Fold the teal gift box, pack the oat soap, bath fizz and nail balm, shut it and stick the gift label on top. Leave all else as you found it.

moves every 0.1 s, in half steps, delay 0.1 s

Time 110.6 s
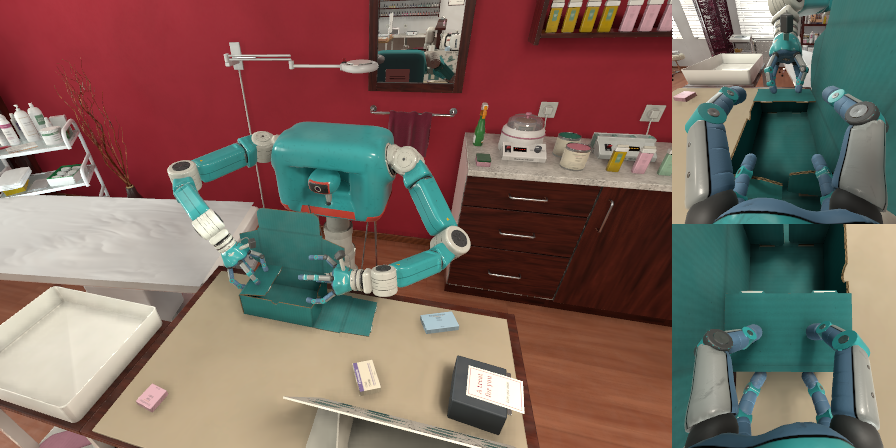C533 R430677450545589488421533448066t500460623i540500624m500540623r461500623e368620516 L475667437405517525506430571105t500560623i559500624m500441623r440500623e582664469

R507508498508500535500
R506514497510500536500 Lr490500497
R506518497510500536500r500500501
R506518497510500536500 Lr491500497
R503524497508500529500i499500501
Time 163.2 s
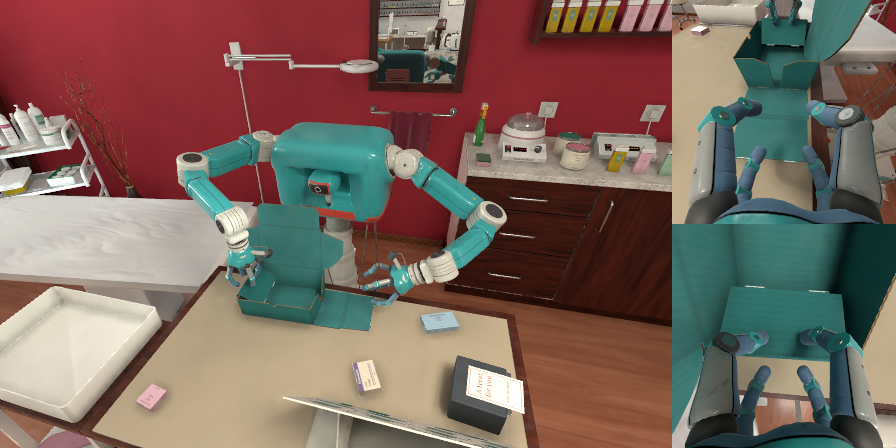C533 R424676449501600500420501440050t500468623i533500623m500532624r469500623e380610506 L521678437417555511471440575066t500540623i540500623m500460623r461500623e614649484

Ri499500500 L524506498496500461500
L524504498494500462500
L517508499494500462500
L504514501494500462500
L493520502496500461500
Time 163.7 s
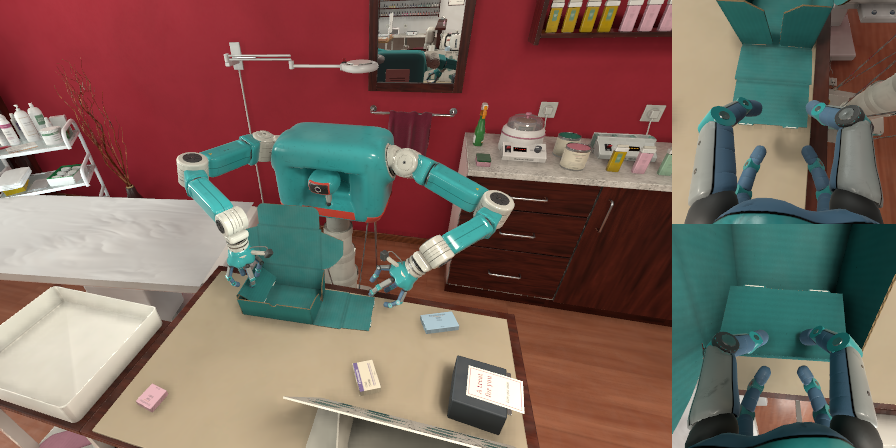C533 R424676449501600500420501440050t500468623i532500623m500532624r469500623e380610506 L525681436439579508454456577066t500540623i540500623m500460623r461500623e614638478

L486524503496500461500
L482530505496502463500
L479534505496502469500
L483534503496500478500
L489532503
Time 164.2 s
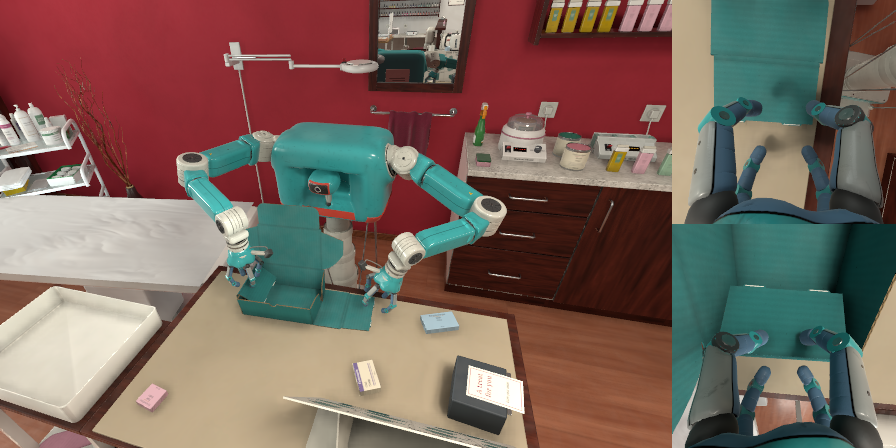C533 R424676449501600500420501440050t500468623i532500623m500532624r469500623e380610506 L521691437466594505444475579066t500540623i540500623m500460623r461500623e603639469

L494522503
L500510503
hold
hold
L490506505500500497500r499500501
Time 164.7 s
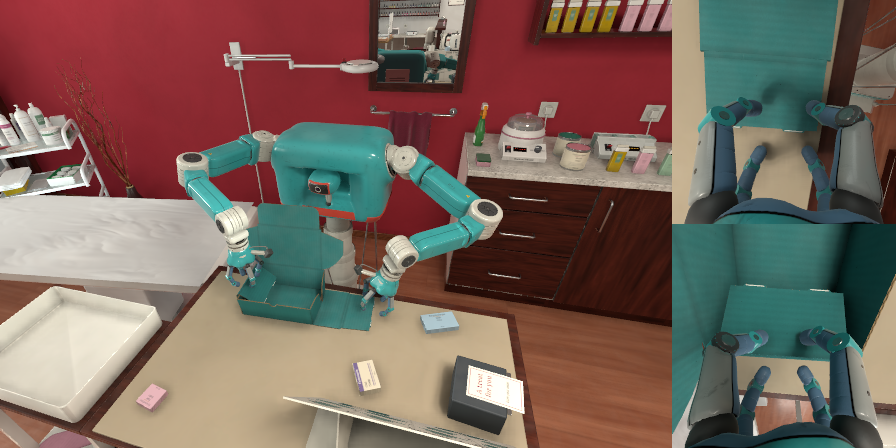C533 R424676449501600500420501440050t500468623i532500623m500532624r469500623e380610506 L521693437467594504443476579066t500540623i540500623m500461623r461500622e602640468

L480506506500500494500
L478506507m500499501
L482504505502500504500m500499501
L492502506503500517500
L499500504506500532500r501500501
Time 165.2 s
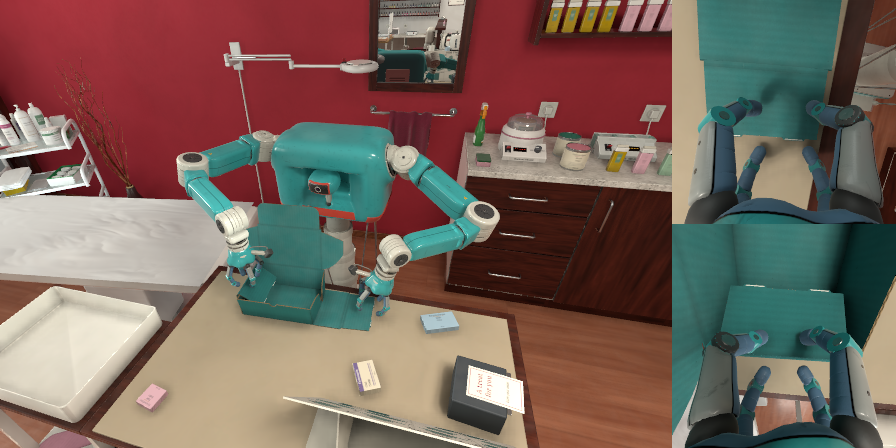C533 R424676449501600500420501440050t500468623i532500623m500532624r469500623e380610506 L517693437467594504443476579067t500540623i540500623m500460623r459500623e600641467

L504498504507500539500m500500501
L506498503506502541500r501500501
L504498504506502541500r501500501
L506498503507500539500m500501501
L507496501507500539500
